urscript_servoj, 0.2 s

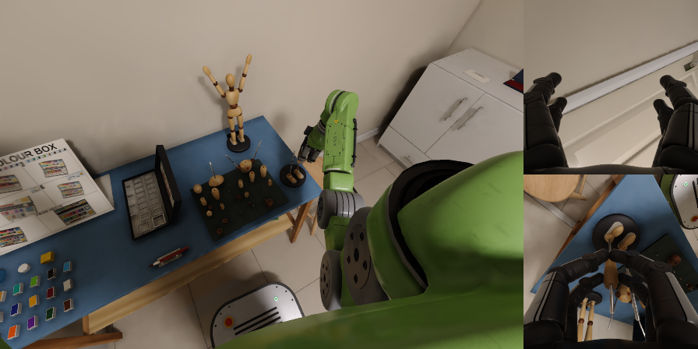R joints 31 0 60 52 140 142 -42, 513 -384 875, 14 21 -97, -78 62 2, 0, tips 18 -8 144, 18 6 143, -18 16 146, -18 -16 146. L joints 31 107 60 11 25 -154 52, 338 523 1671, 28 85 -45, -38 -34 -86, 125, tips 18 70 147, 18 -70 146, -18 -70 147, -18 70 147. Torso joints 677. Base. Head -23 56. Camera 99 -28 1512, 52 -22 -83, -39 -92 0
servoj([0.5437, 0.0031, 1.0399, 0.9008, 2.4498, 2.4712, -0.7360]) # right
rq_move(255) # right
set_thumb([0.018, -0.008, 0.144]) # right
set_index([0.018, 0.006, 0.143]) # right
set_middle([-0.018, 0.016, 0.146]) # right
set_ring([-0.018, -0.016, 0.146]) # right
servoj([0.5486, 1.8596, 1.0388, 0.1958, 0.4422, -2.6817, 0.9100]) # left
rq_move(3) # left
set_thumb([0.018, 0.070, 0.147]) # left
set_index([0.018, -0.070, 0.146]) # left
set_middle([-0.018, -0.070, 0.147]) # left
set_ring([-0.018, 0.070, 0.147]) # left
set_torso([0.677])
set_base([0.000, 0.000, 0.0000])
set_head([-0.3969, 0.9743])

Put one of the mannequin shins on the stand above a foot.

servoj([0.5441, 0.0102, 0.9262, 0.9427, 2.5354, 2.3444, -0.6628]) # right
rq_move(240) # right
set_thumb([0.018, -0.011, 0.145]) # right
set_index([0.018, 0.010, 0.144]) # right
set_middle([-0.018, 0.009, 0.144]) # right
set_ring([-0.018, -0.009, 0.144]) # right
servoj([0.5484, 1.8585, 1.0391, 0.1970, 0.4413, -2.6813, 0.9092]) # left
rq_move(4) # left
set_base([0.000, 0.000, 0.0004])
